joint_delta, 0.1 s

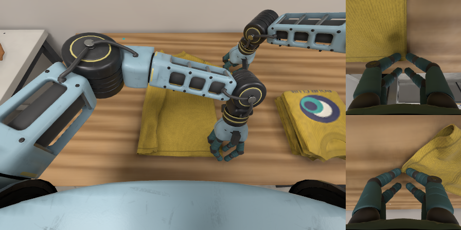R joints 107 40 -127 85 -87 55 137, 591 -249 21, 28 -2 -96, 5 100 0, 8, tips 18 -12 131, 19 13 131, -19 13 131, -19 -12 131. L joints 87 -14 -101 82 -67 78 0, 234 -154 23, -40 2 -92, -4 -100 0, 8, tips 18 12 131, 19 -12 131, -19 -10 131, -19 10 132. Torso joints 612. Base. Head 0 62. Camera 117 -1 493, 47 0 -88, 0 -100 0

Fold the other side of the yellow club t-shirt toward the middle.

R497496500499498498505492t500505500i500497500m500496500r500505500 L501507499509500498501492t500496500i500505500m500506499r500494499
